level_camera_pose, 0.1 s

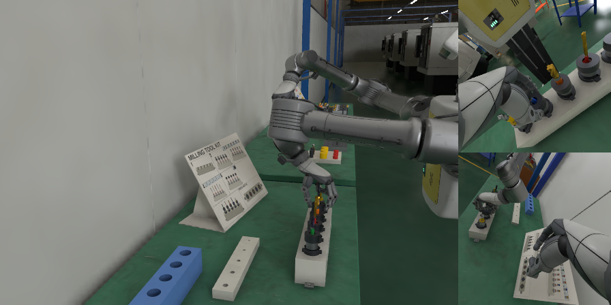R 211 273 1549, 0 100 0, -65 0 -76, 8, tips 17 34 123, 18 68 124, 7 47 80, -11 43 71. L 275 498 1214, 0 100 1, -93 0 37, 34, tips 15 -27 134, 26 -77 135, 7 -77 135, -11 -44 67. Base. Camera 627, -1 25 97, 100 2 0
R553568637500600500435500424008t500500500i500500500m500500500r500500500 L569625554500600501407500537034t500500500i500500500m500500500r500500500 B500500500

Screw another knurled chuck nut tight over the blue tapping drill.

Ri499500500 L569625553499600500436499577019t501482496i499511498m500510498r500500498
